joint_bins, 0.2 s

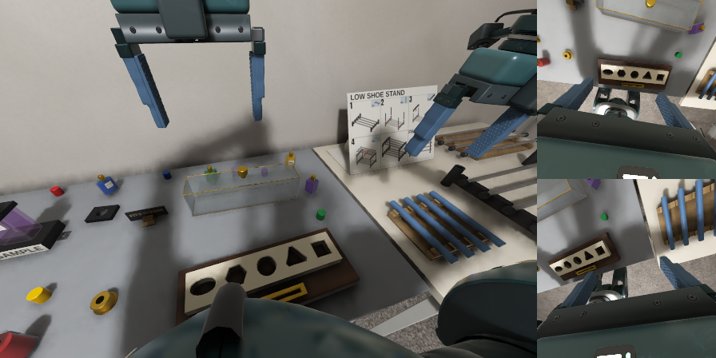R joints 11 116 19 117 131 -97 38, 301 -336 313, 5 11 -99, -6 -99 -11, 110. L joints 139 16 -98 89 -43 98 -107, 352 17 373, 0 0 -100, 0 -100 0, 110. Torso joints 412. Base. Camera 112 -15 460, 74 -14 -66, -18 -98 0

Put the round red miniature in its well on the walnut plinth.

148 115 102 126 121 130 120 255 128 128 128 128 128 128 128 255 129 128 128 128
